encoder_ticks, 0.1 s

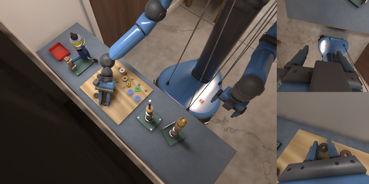R joints 10 25 47 47 -43 110, 688 -211 30, 63 39 -67, 53 -85 0, 31. L joints 5 -14 125 0 -111 -5, 338 240 125, 0 0 -100, 0 -100 0, 94. Torso joints 726. Base. Camera 759 162 892, -25 -30 -92, -70 72 -5
2162,2330,2578,2586,1563,3301,31,2109,1891,3469,2048,784,1987,94,726,0,0,2048

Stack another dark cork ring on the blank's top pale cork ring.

2163,2327,2586,2582,1559,3307,27,2109,1891,3469,2048,784,1987,94,726,0,0,2048
